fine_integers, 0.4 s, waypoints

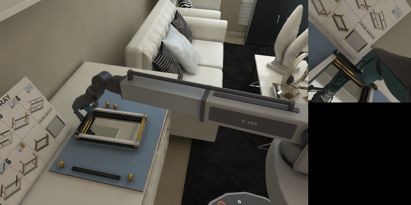R 895 -20 67, -3 -6 -100, 98 20 -4, 11, tips 15 35 122, 23 61 123, 6 60 123, -8 29 68, -17 31 61. Base. Camera 365 696 839, 22 -75 -63, -96 -29 2
89457,-1973,6703,19796,24188,-1020,1058,1469,3479,12242,2338,6120,12261,611,5955,12317,-783,2939,6846,-1701,3120,6069,0,0,0

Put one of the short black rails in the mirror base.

89439,-1932,7080,19760,24144,-791,1288,1471,3364,12245,2339,6222,12261,611,6055,12316,-798,2929,6740,-1607,3117,6074,-11,0,0
